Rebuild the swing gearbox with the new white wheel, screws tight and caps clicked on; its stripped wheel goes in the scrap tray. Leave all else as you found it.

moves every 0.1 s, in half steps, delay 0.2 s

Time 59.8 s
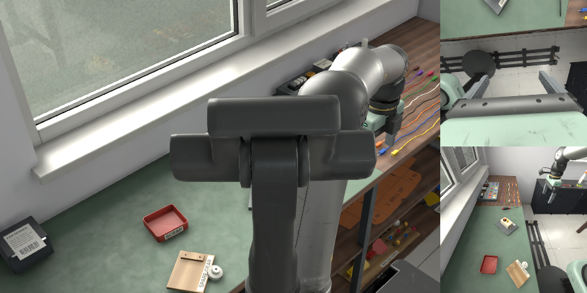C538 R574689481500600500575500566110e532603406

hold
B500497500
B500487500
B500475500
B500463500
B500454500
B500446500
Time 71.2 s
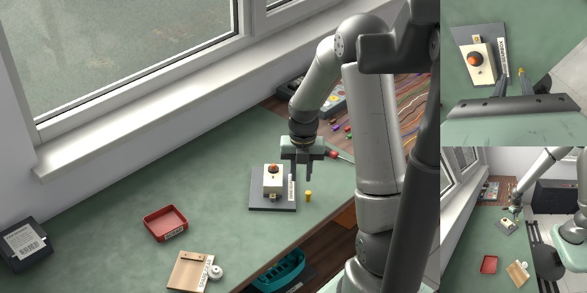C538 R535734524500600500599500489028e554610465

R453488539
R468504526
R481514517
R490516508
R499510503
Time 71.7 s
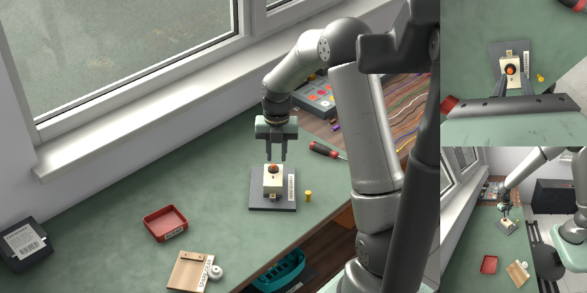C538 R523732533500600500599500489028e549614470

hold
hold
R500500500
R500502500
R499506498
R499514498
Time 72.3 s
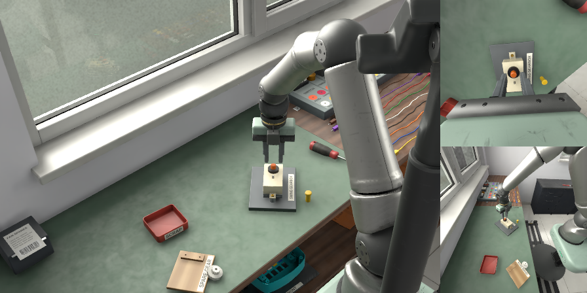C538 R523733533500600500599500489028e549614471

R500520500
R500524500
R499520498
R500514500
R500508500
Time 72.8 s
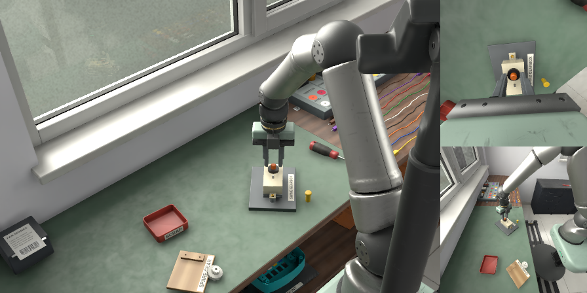C538 R523738533500600500599500489028e548616473

hold
R500500500500500500472
hold
hold
hold
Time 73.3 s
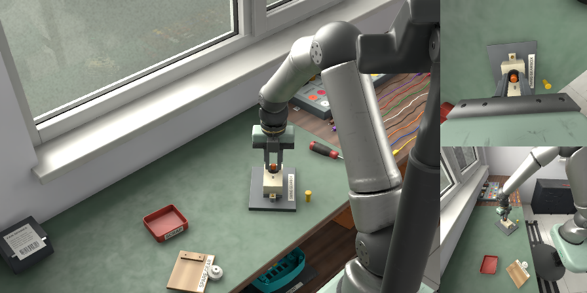C538 R523739533500600500599500489014e548617474

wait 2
R500494500
R500488500
R500480500
R500474500
hold
R500500500
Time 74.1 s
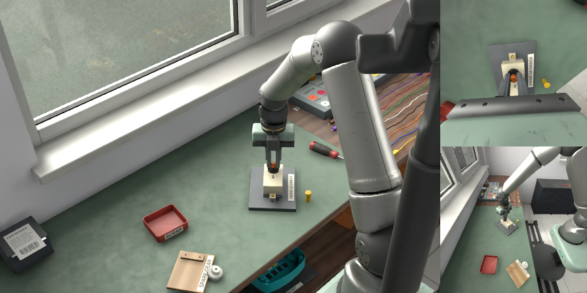C538 R523735533500600500599500489014e548615472

hold
hold
R498492501
R496486502
R486490503
R473498509
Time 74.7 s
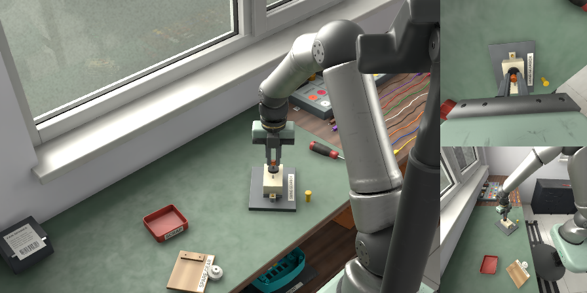C538 R522734533500600500599500489014e548615471

R458514513
R448532515
R439548519
R435558520
R442562517
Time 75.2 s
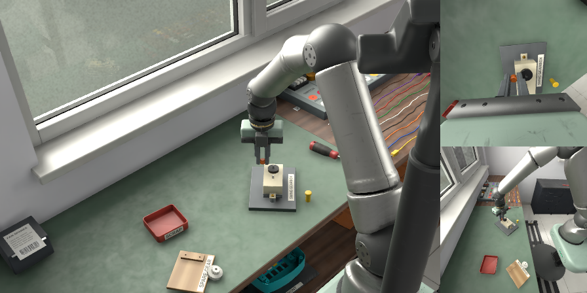C538 R512738536500600500599500489014e541621477

R457556511
R475544508
R489534505
R496522502
R499514498
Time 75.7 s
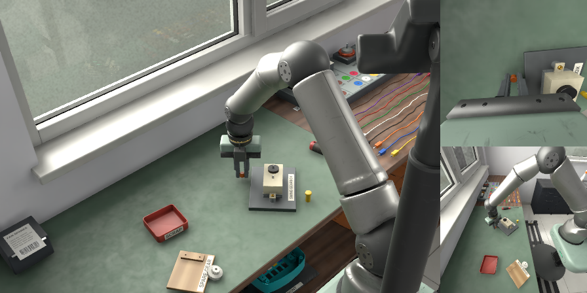C538 R500753540500600500599500489014e533632484

R500508500
R500504500
hold
hold
R500500500
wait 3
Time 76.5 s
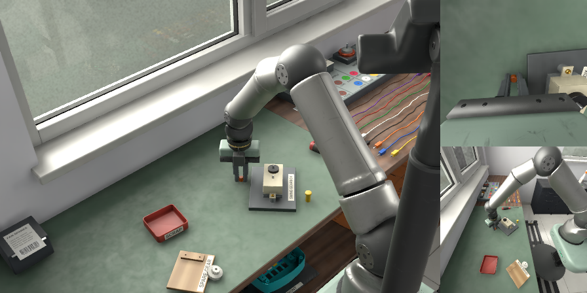C538 R500755540500600500599500489014e532633485

R500500500500500500513
hold
hold
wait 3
R500492500
R502484499
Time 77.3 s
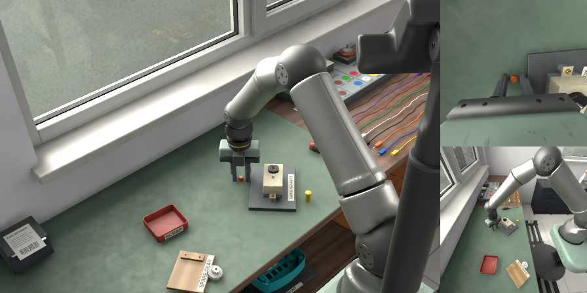C538 R500755540500600500599500489027e532633485

R504476500500498500500
R509470505498496501500
R520466511494488500500
R535470518489482500500
R551476524485476500500
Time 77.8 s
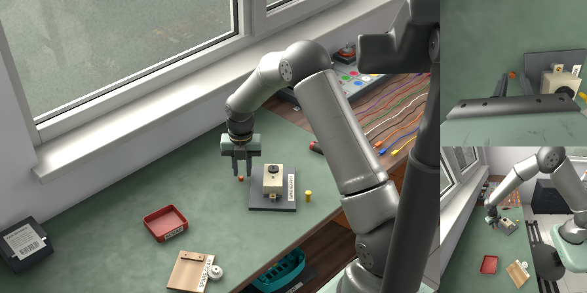C538 R502748541500600498600500494027e536630484

R558480530482470499521
R560484531482470499500
R560486531484470498500
R562490531483470496500
R562492531482470494500
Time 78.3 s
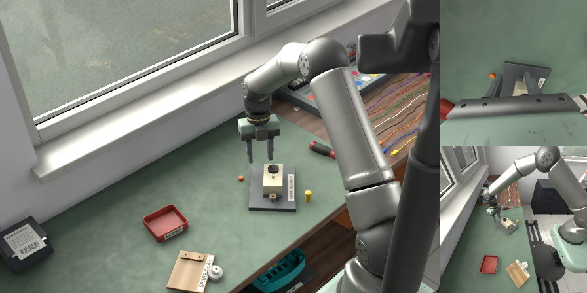C538 R520742550505598482597500524048e546634491

R562492531484468493500
R563490532484468493500
R563490532484470492500
R565492532485470491500
R563492532487470490500
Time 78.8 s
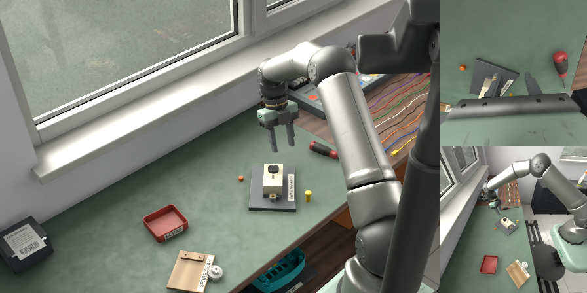C538 R536740558517594470587500549048e551644499

R566494533487470488500
R566498533487470488500
R563502532488470487500
R555508529491474489500
R542514524492478490500
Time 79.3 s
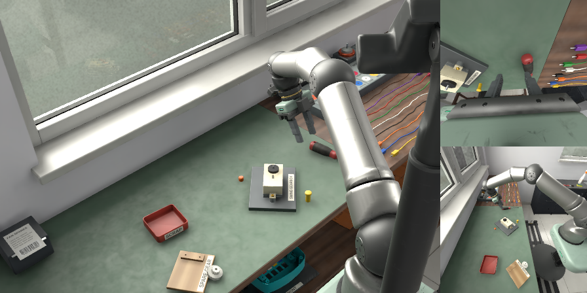C538 R554739567535587466569500572048e553655505

R528516516495486493500
R512516508498494496500
R503510503
hold
hold
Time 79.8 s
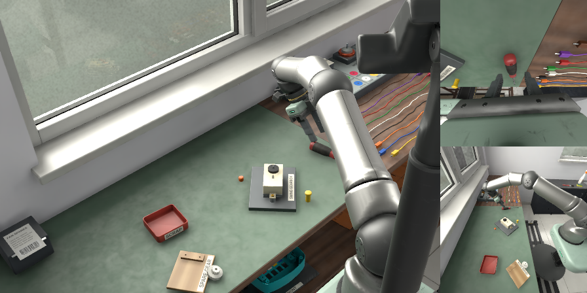C538 R560742571543584467561500580048e553662508

hold
R498506496
R498516494
R499530492
R501542491
R503540492
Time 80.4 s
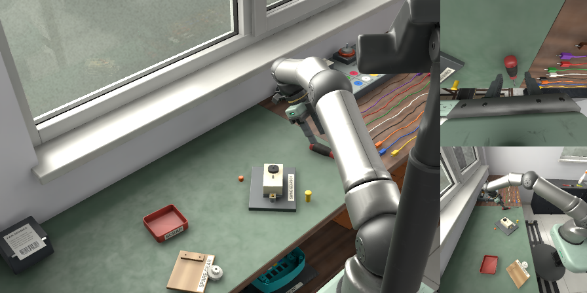C538 R560746570543584467561500580048e552662508

R504534494
R505524496
R502516499
hold
hold
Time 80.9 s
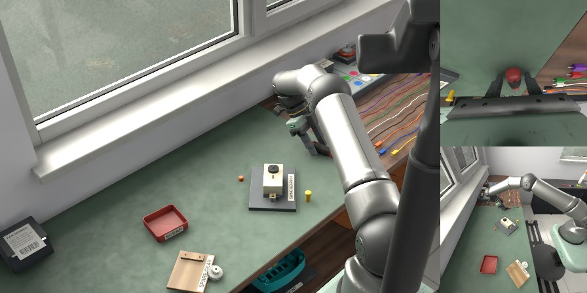C538 R561754569543584467561500579048e552665509

R500506500500500500480
hold
hold
hold
hold
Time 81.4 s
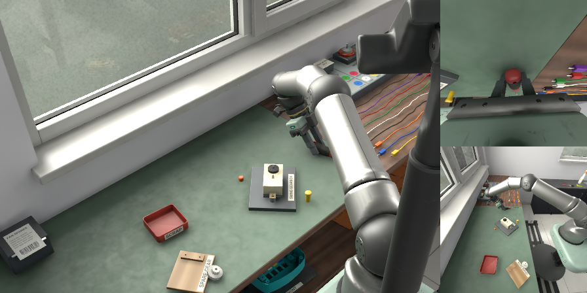C538 R561754569544583467561500580030e552665509

R500506500501500502496
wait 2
R500496500
R500486500
R496468502503504503500
R488460503504510505500
R476454504508520510500
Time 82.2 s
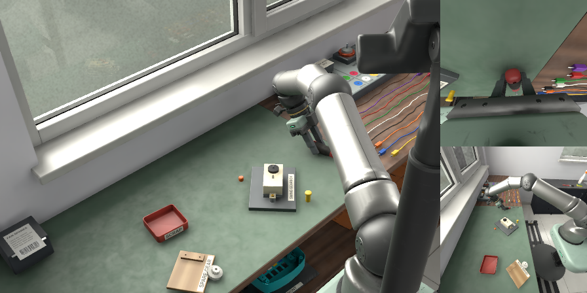C538 R561751569542585467562500579030e553662508

R464452506515528515500
R460454508518532518500
R459458510520534518500e522456485
R457462511522536517500
R457462511523536514500
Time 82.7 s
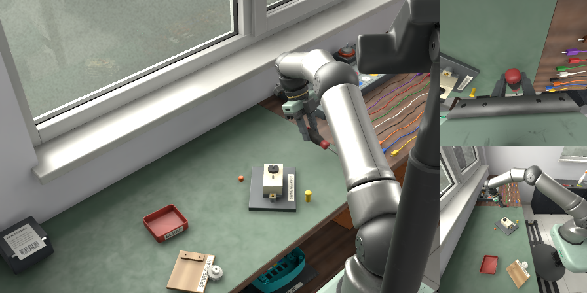C538 R551738571521594472580500560030e557652504

R457464511524536512500
R457466511524536512500
R460466512526536511500
R460468514527536508500
R463468515526536506500
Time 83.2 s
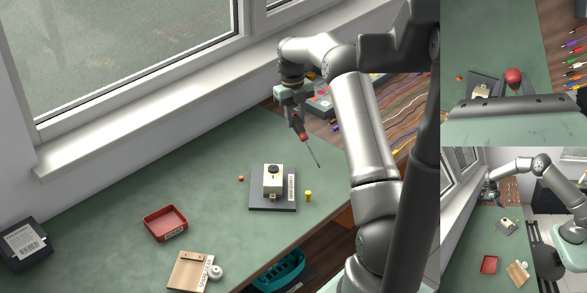C538 R539729574503600492596500528030e558638497

R463472515528534504500
R464478513526532500500
R470486510523530499500
R480500508517522499500
R489512505509512501500
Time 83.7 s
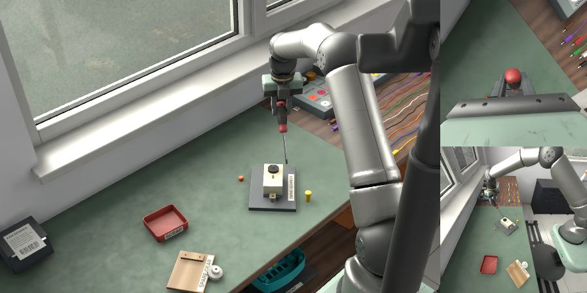C538 R529722578501599517600500495030e551628488

R494518502504506500500
R498520501
R500512500
hold
hold
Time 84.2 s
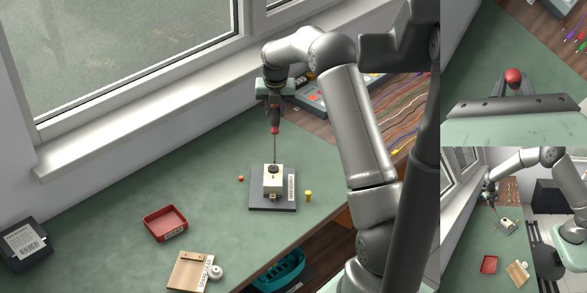C538 R528726579502598522599500489030e548629488

hold
R500500494
R498500490
R498494484497500499500
R498488479494500500500
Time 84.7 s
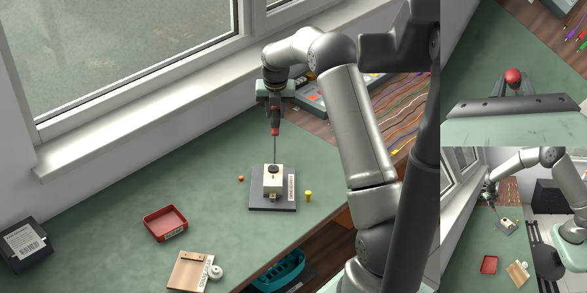C538 R527726577502598522599500489030e548628487

R495480467489500500500
R495476457486500502500
R495474452486500502500
R496476450485500500500
R495480446485500500500
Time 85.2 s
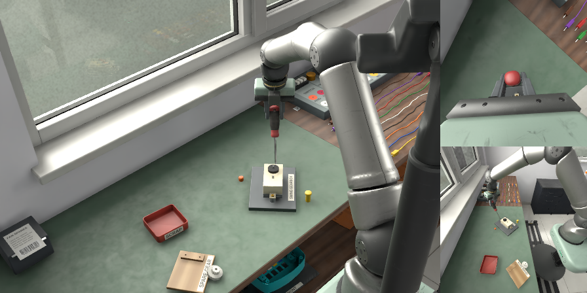C538 R526721568501599514599500489030e549623482

R494484448486500502500
R495490457488500503500
R497494467490500502500
R497496471490500502500
R496498476492500501500
